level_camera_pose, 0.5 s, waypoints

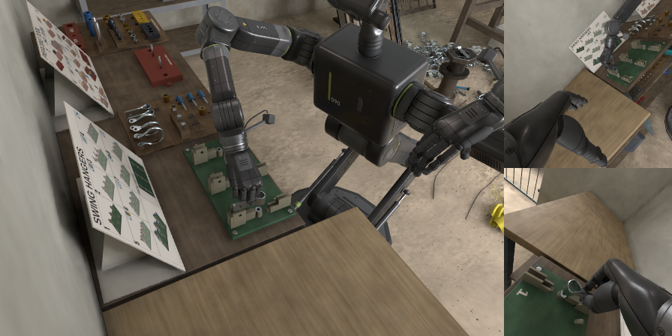R 12 781 665, 1 100 -5, 40 -5 -91, 0, tips 15 36 125, 17 52 126, 6 45 64, -10 42 57, -22 41 52. L 382 550 582, 0 100 0, 98 0 22, 96, tips 15 12 123, 21 -106 124, 4 -106 125, -13 -107 122, -28 -104 102. Base. Camera 861, 2 71 71, 100 -2 0
R503695416501600495540495409000t500500500i500500500m500500500r500500500l500500500 L596637396500600500598500522096t500500500i500500500m500500500r500500500l500500500 B500500500

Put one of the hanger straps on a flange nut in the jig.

R503697416503600495540495409000t501510498i500495498r501499501l501499501 L595637396
